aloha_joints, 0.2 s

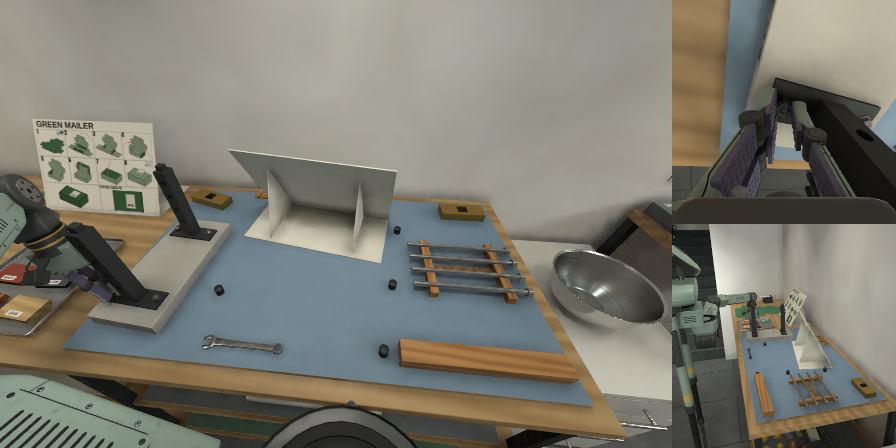R joints -87 107 108 58 59 91 -158, 561 520 69, -3 -18 -98, 18 -97 17, 13. Torso joints 599. Base. Camera 240 3 557, 75 3 -66, 3 -100 0
[-1.513, 1.862, 1.878, 1.016, 1.022, 1.596, -2.758, 0.11, 0.599, 0.000, 0.000, 0.000]

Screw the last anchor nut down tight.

[-1.515, 1.839, 1.836, 1.007, 1.063, 1.619, -2.382, 0.10, 0.600, 0.000, 0.000, 0.000]
